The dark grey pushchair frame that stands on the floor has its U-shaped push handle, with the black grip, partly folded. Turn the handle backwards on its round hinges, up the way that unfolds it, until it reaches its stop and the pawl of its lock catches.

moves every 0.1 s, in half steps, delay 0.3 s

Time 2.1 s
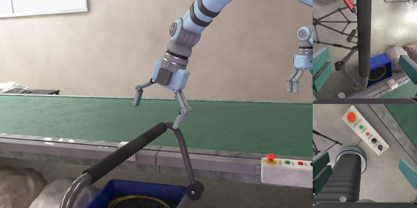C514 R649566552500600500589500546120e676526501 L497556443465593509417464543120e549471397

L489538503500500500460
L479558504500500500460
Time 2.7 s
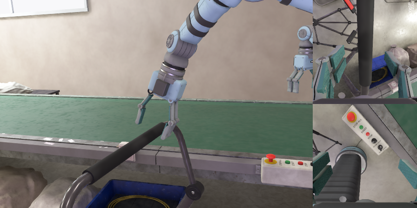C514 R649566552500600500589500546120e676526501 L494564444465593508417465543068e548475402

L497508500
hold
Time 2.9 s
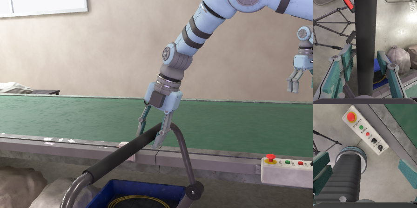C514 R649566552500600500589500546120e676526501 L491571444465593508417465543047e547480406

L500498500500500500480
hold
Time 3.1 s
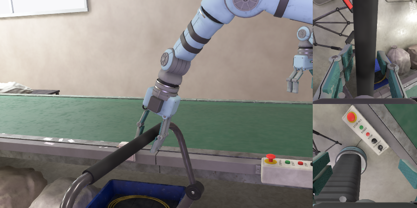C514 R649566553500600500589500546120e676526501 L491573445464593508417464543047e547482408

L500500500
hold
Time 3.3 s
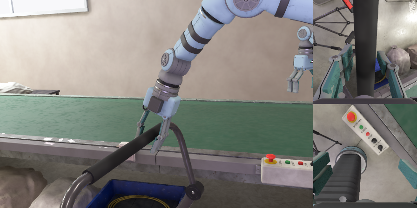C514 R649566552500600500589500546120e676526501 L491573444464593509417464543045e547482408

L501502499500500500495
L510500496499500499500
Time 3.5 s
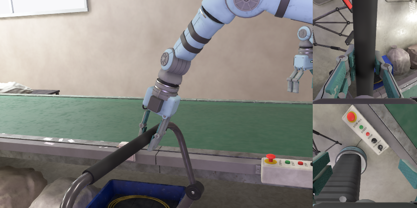C514 R649566552500600500589500546120e676526501 L490573444464593508417464543030e547482408

L523496489497500497500
L547492476496500493500
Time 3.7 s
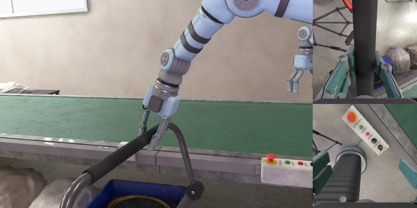C514 R649566552500600500589500546120e676526501 L491573444464593508417464543030e547482408

L572490462494500489500
L589494453493500484500
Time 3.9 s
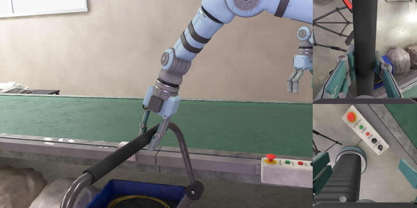C514 R649566552500600500589500546120e676526501 L491573444464593508417464543030e547482408

L592500453493498484500
L589508453493498484500
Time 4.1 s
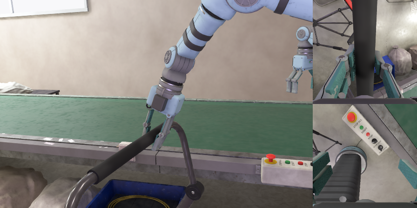C514 R648566553500600500589500546120e676526501 L493572443465593507417466543031e547480405

L586514456493500484500
L582522458492500483506
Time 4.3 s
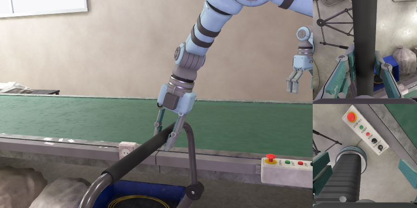C514 R649566553500600500589500546120e676526501 L502571439469595506416469544031e546477397

L582526458492500483504
L576528460492500486500
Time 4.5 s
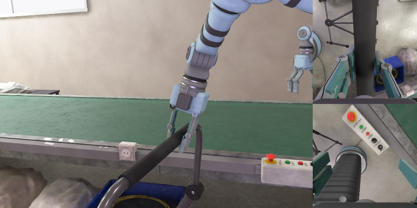C514 R649566552500600500589500546120e676526501 L512571433473596503414475544031e546477391

L568528466494500489500
L557526472494500489500
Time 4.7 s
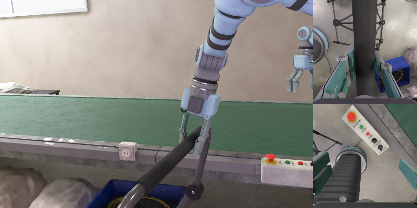C514 R649566552500600500589500546120e676526501 L518573430477597502413479545031e546478385

L544522479496500490500
L531516483
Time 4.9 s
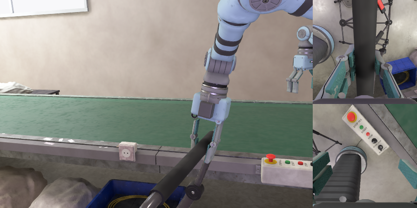C514 R649566552500600500589500546120e676526501 L527576426482598499412484545030e545481380

L523510489
L518506490
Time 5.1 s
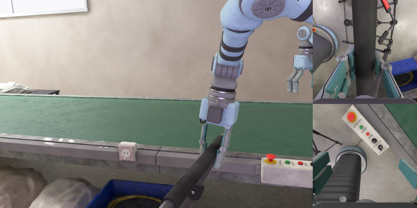C514 R649566552500600500589500546120e676526501 L532579423485599498412488546030e545484378

hold
L511504494
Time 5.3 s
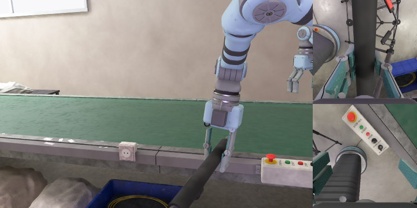C514 R649566552500600500589500546120e676526501 L534580422485599497412488546030e544486376

L504500499
L500496500
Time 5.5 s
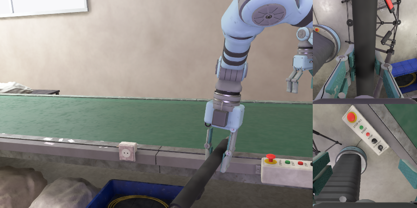C514 R649566553500600500589500546120e676526501 L534580422486599497412489546030e544487375

L494492503
L493492504
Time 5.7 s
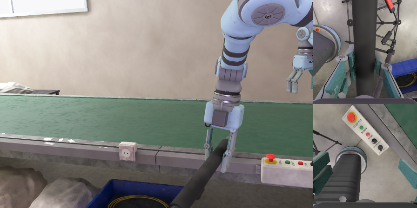C514 R649566553500600500589500546120e676526501 L534580422486599497412489546030e544487375

hold
L494492503
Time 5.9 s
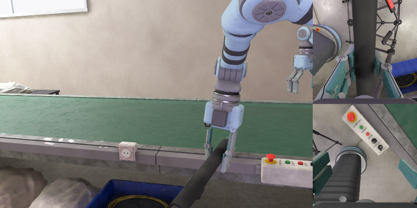C514 R649566552500600500589500546120e676526501 L534580422487599497412489546030e544486377

hold
L496492501501500501510
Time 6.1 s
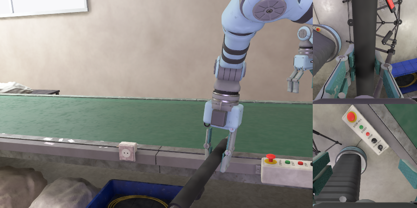C514 R649566552500600500589500546120e676526501 L534580422487599497412490546030e544485377

L499496499500500500509
L506500497500500500523
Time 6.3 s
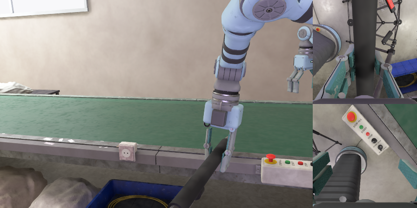C514 R649566552500600500589500546120e676526501 L534580422487599497412490546030e544485377

L508504497
hold
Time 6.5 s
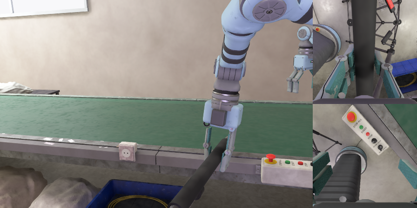C514 R649566552500600500589500546120e676526501 L534579422486599497412489546037e544485377

L501500499499500499500
L501500499499500499540
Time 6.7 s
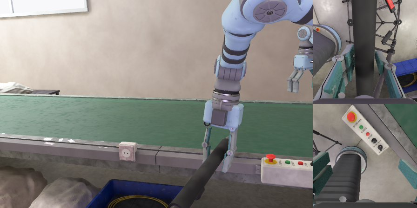C514 R649566552500600500589500546120e676526501 L534580422487599497412489546045e544486376

L503490500500500500540
L504472501500500500540
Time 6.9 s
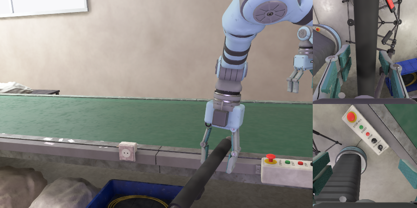C514 R649566552500600500589500546120e676526501 L535580422487599497412489546055e544486376

L507448501500500500540
L507426501500498500522
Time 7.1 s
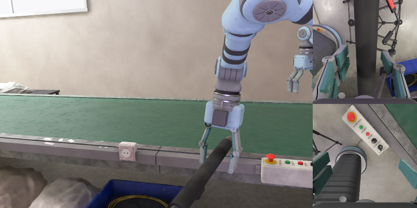C514 R649566552500600500589500546120e676526501 L535580422487599496412490546070e544486377

L507414504
L504412504
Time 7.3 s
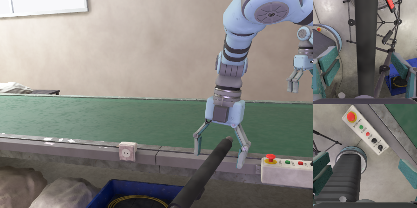C514 R649566552500600500589500546120e676526501 L535576422487599497412490546106e545486374

L501420507
L499436507
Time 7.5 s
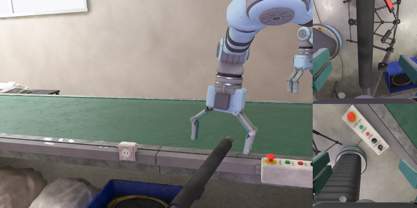C514 R649566552500600500589500546120e676526501 L536568423487599497411490545120e546487370

L497458506
L497480503
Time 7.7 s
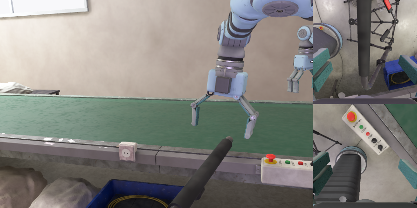C514 R649566552500600500589500546120e676526501 L536559423487599497411490545120e547484368

hold
hold
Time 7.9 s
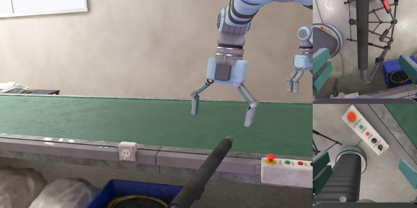C514 R649566552500600500589500546120e676526501 L536553424487599497411490545120e549479369

hold
hold
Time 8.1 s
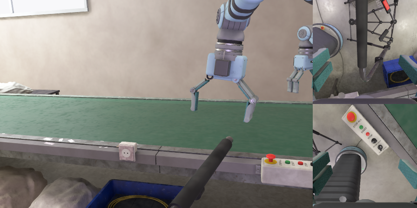C514 R649566552500600500589500546120e676526501 L536551424487599497411490545120e550476369

hold
hold
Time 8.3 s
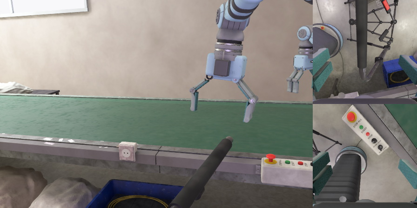C514 R649566552500600500589500546120e676526501 L536551424487599497411490545120e550476369

hold
hold
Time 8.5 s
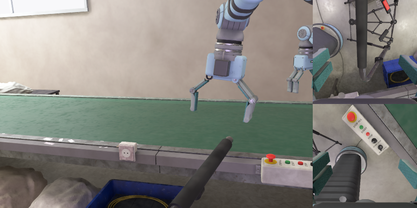C514 R649566552500600500589500546120e676526501 L536551424487599497411490545120e550476369

hold
hold
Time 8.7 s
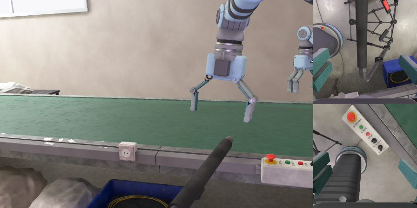C514 R649566552500600500589500546120e676526501 L536551424487599497411490545120e550476369

hold
hold
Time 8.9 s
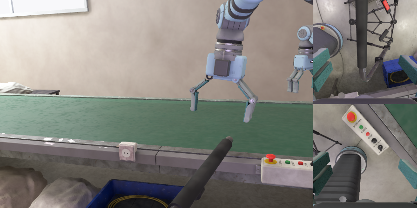C514 R649566552500600500589500546120e676526501 L536551424487599497411490545120e550476369

hold
hold
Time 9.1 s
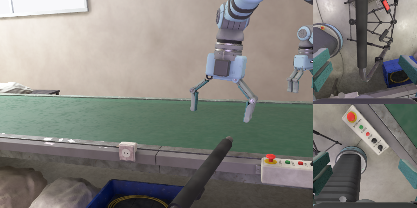C514 R649566552500600500589500546120e676526501 L536551424487599497411490545120e550476369

done
